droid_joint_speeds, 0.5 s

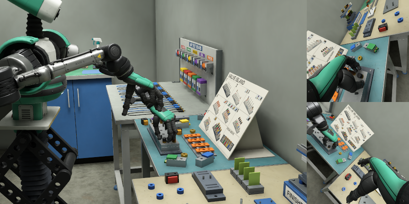R joints 123 95 -109 129 85 -64 16, 407 -304 253, 1 -1 -100, 94 35 1, 96, tips 15 -12 123, 23 106 124, 6 106 125, -10 40 66, -21 39 60. L joints 75 26 -92 94 48 -51 39, 505 -47 60, 4 1 -100, -76 64 -2, 32, tips 15 -23 124, 24 -70 125, 6 -70 126, -10 -41 66, -22 -39 59. Torso joints 322. Base. Camera 361 -1492 582, 7 97 -25, 100 -8 -2

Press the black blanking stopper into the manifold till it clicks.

[0.00, 0.00, 0.00, 0.00, 0.00, 0.00, 0.00, 0.00, 0.000, 0.000, 0.000, 0.000, 0.000, 0.000, 0.000, 0.000, 0.000, 0.000, 0.000, 0.000, 0.000, 0.000, 0.000, 0.06, -0.13, 0.06, -0.20, 0.21, -0.03, -0.16, 0.66, 0.000, 0.000, 0.000, 0.000, 0.000, 0.000, 0.000, 0.000, 0.000, 0.000, 0.000, 0.000, 0.000, 0.000, 0.000, 0.000, 0.000, 0.000, 0.000]
